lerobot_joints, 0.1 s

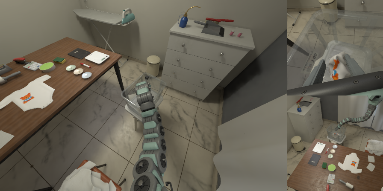R joints 4 14 24 17 22 -27 -155, 711 -428 700, 40 -45 -80, -75 -66 0, 55. Torso joints 75. Base. Head -40 54. Camera 276 -47 1393, 45 -37 -81, -64 -77 0
{"j1.pos": 3.8, "j2.pos": 13.6, "j3.pos": 24.2, "j4.pos": 17.4, "j5.pos": 22.4, "j6.pos": -27.5, "j7.pos": -154.8, "grip.pos": 50, "t1.pos": 75.2, "forward.pos": 0.0, "left.pos": 0.0, "turn_left.pos": 0.0, "pan.pos": -39.9, "tilt.pos": 54.4}

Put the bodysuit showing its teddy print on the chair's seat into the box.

{"j1.pos": 5.3, "j2.pos": 13.5, "j3.pos": 25.6, "j4.pos": 20.0, "j5.pos": 24.6, "j6.pos": -29.9, "j7.pos": -152.6, "grip.pos": 50, "t1.pos": 75.6, "forward.pos": -0.1, "left.pos": 0.0, "turn_left.pos": 0.0, "pan.pos": -39.9, "tilt.pos": 54.4}
